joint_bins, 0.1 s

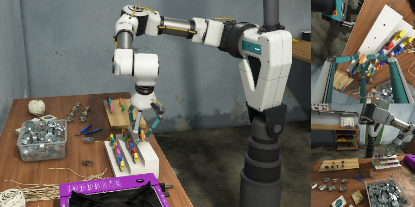R joints 109 16 -110 93 -82 95 -100, 485 -53 96, -5 -37 -93, 99 -11 -1, 29, tips 0 -22 199, 18 11 199, -17 10 199. Torso joints 258. Base. Camera 894 1190 647, -33 -89 -31, -94 35 0

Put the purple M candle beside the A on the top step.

129 128 129 128 129 129 128 43 128 128 128 128 128 128 128 128 128 128 128 128 128
